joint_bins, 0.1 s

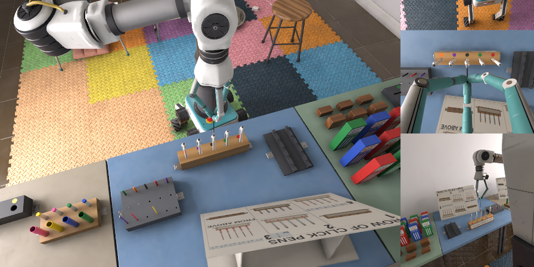R joints 61 56 -64 128 78 -101 16, 465 -220 1010, 0 1 -100, 62 78 1, 0, tips 0 -6 199, 6 3 199, -6 3 200. Torso joints 446. Camera 827 -406 1556, -50 20 -84, 43 90 -4

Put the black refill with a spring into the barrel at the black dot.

127 128 127 128 127 129 128 0 128 128 128 128 128 128 128 128 128 128
